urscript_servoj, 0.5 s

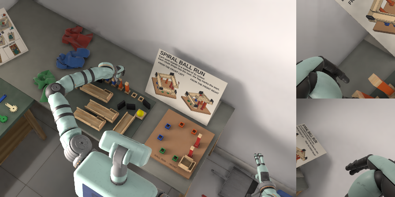R joints 4 63 47 106 126 -78 -7, 457 -462 1043, 49 29 -82, 71 41 57, 81, tips 13 -10 103, 18 89 104, 3 90 105. L joints 80 81 -78 90 87 -49 50, 620 381 865, 0 -1 -100, -100 1 0, 20, tips 13 -17 105, 13 -61 106, 5 -37 62. Torso joints 176. Base. Camera -203 -299 2501, 42 25 -87, 53 -85 1
servoj([0.0622, 1.0919, 0.8147, 1.8514, 2.2029, -1.3657, -0.1153]) # right
rq_move(0) # right
set_thumb([0.013, -0.010, 0.103]) # right
set_index([0.018, 0.089, 0.104]) # right
set_middle([0.003, 0.090, 0.105]) # right
servoj([1.3945, 1.4210, -1.3580, 1.5650, 1.5196, -0.8621, 0.8757]) # left
rq_move(192) # left
set_thumb([0.013, -0.017, 0.105]) # left
set_index([0.013, -0.061, 0.106]) # left
set_middle([0.005, -0.037, 0.062]) # left
set_torso([0.176])
set_base([0.000, 0.000, 0.0000])

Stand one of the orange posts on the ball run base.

set_middle([0.003, 0.089, 0.105]) # right
servoj([1.3639, 1.4147, -1.3585, 1.5285, 1.5144, -0.8192, 0.8309]) # left
rq_move(191) # left
set_thumb([0.013, -0.016, 0.104]) # left
set_index([0.013, -0.062, 0.106]) # left
set_base([0.000, 0.000, 0.0003])
